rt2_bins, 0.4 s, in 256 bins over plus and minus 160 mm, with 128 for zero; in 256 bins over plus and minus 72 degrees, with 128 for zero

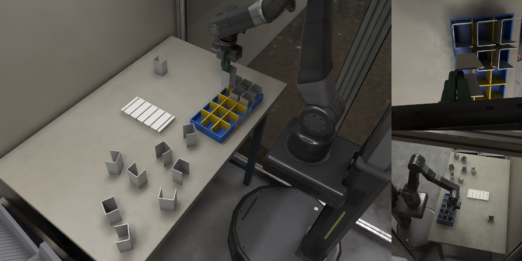R 471 -75 154, 0 0 -100, -100 6 0, 2. Base. Camera -22 839 960, 38 -54 -75, -82 -57 0

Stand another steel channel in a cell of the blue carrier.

0 128 128 100 128 128 128 255 128 128 128
